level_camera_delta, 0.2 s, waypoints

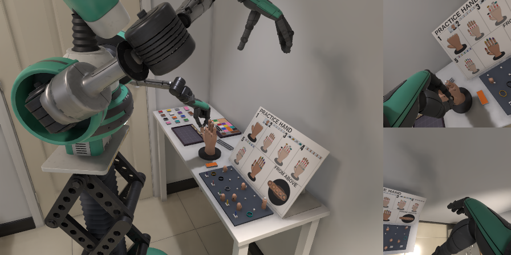R 195 161 776, 0 100 0, 100 0 -5, 96, tips 15 -12 123, 21 106 124, 4 106 125, -13 107 122, -28 104 102. L 54 587 1137, 4 100 1, -91 4 -42, 0, tips 15 -38 124, 16 -57 125, 7 -45 63, -10 -42 56, -22 -42 51. Base. Camera 792, 1 47 88, 100 -1 0

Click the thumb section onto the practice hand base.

R500500500500500500500 L499501556501492501500t500494498i501505498m500500500r500500501l501501501 B500500500
